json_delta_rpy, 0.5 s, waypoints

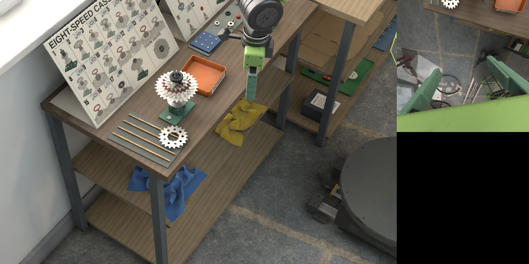R 671 126 280, 0 0 -100, -21 -98 0, 104. Base. Camera 931 1212 1427, -7 -63 -78, -99 10 1

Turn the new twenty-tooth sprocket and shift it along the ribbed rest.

{"arm": {"position": {"x": 121.8, "y": -91.9, "z": -19.6}, "rotation": {"roll": -0.1, "pitch": -0.4, "yaw": -29.6}}, "base": {"forward": -0.2, "left": 0.1, "turn_left": 0.0}}
